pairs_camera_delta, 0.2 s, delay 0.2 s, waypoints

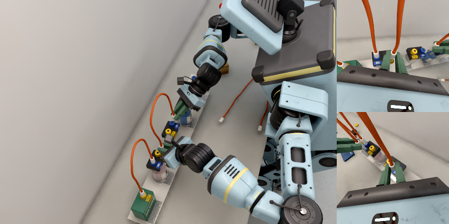R 29 13 1152, -59 74 33, -45 -64 62, 14. L -19 133 1061, -55 -4 83, 68 -61 42, 14. Base. Camera 1103, -12 -64 -76

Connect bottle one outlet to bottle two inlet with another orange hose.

R: position x=-15 y=+2 z=+9 rotation rx=+0.4 ry=-0.1 rz=-0.1 grip=-14 | L: position x=-19 y=-2 z=+10 rotation rx=-0.3 ry=+0.2 rz=+0.4 grip=-14 | base forward=+1 left=+1 turn_left=+0.0
